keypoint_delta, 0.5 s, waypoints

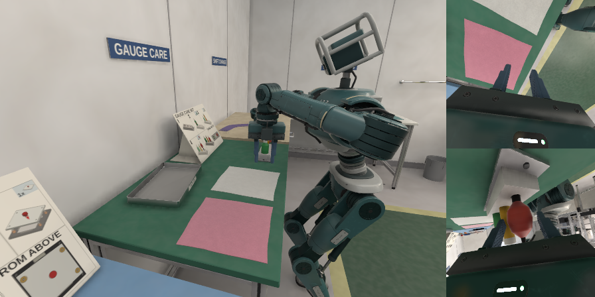R 273 388 1305, 29 57 -77, 93 1 36, 66. L 133 273 671, -1 100 1, 99 1 -14, 41. Base. Camera 1324, 0 33 94, 100 1 0

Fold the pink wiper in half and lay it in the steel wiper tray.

R479404519550500512491511513 L500500500 B500500500
